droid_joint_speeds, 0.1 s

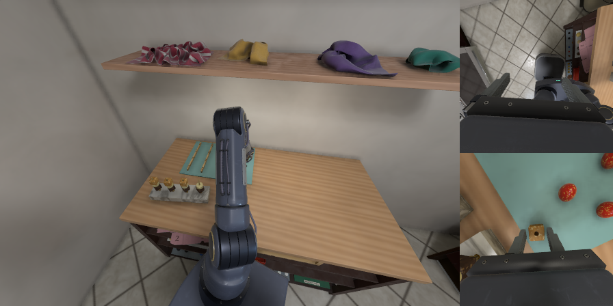R joints 51 34 -31 97 47 35 -102, 241 -622 848, 26 -4 -97, -16 -99 0, 43. L joints -12 3 6 77 -20 105 13, 370 245 1285, 0 0 -100, 0 -100 0, 110. Torso joints 557. Base. Head -64 43. Camera 8 -76 1576, 32 -65 -69, -90 -44 0

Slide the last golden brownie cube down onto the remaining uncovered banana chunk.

[0.11, 0.13, 0.12, -0.03, 0.11, -0.10, -0.12, 0.61, 0.00, 0.00, 0.00, 0.00, 0.00, 0.00, 0.00, 0.00, 0.001, 0.000, 0.000, 0.00, 0.00, 0.00]
